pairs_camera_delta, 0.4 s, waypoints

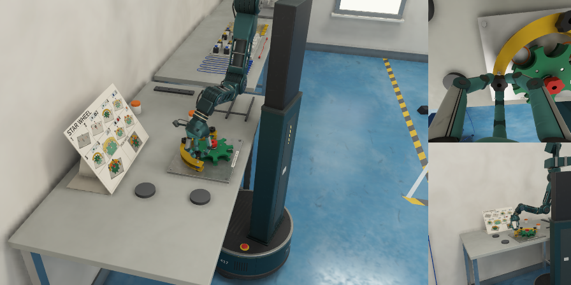R -67 42 1644, -2 83 56, 75 -36 56, 22, tips 0 -19 152, 16 9 152, -17 10 152. Base. Camera 1053, 2 -83 -56

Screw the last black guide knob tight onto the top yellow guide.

position x=+0 y=+11 z=+5 grip=-15 thumb thumb_x=-1 thumb_y=+12 thumb_z=-5 index index_x=-19 index_y=-5 index_z=-9 middle middle_x=+15 middle_y=-8 middle_z=-7 | base forward=+0 left=+0 turn_left=+0.0
